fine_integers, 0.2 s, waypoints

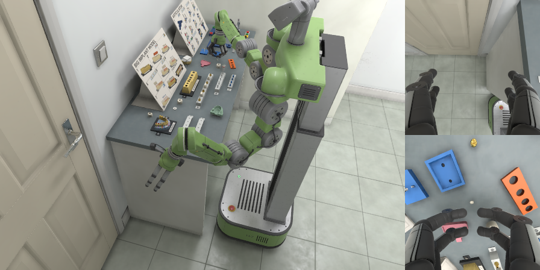R 455 -597 41, 3 12 -99, -95 30 1, 16, tips 18 -16 131, 18 16 131, -18 15 131, -18 -16 130. L 443 458 127, 46 0 -89, 0 -100 0, 126, tips 18 74 147, 18 -74 147, -18 -74 147, -18 74 147. Base. Camera 116 1126 1085, 16 -68 -71, -96 -26 3
45543,-59707,4061,-18008,24483,1234,1569,1827,-1608,13086,1842,1561,13060,-1842,1524,13056,-1842,-1559,13050,44289,45828,12739,30514,-38,7449,12610,1842,7401,14657,1842,-7408,14653,-1842,-7408,14653,-1842,7409,14653,0,0,0

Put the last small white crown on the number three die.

45633,-59630,2667,-17985,24507,1153,1568,1827,-1602,13086,1842,1550,13046,-1842,1597,13040,-1842,-1570,13043,44282,45843,12719,30505,-31,7444,12610,1842,7402,14656,1842,-7410,14652,-1842,-7410,14652,-1842,7410,14652,6,-11,2
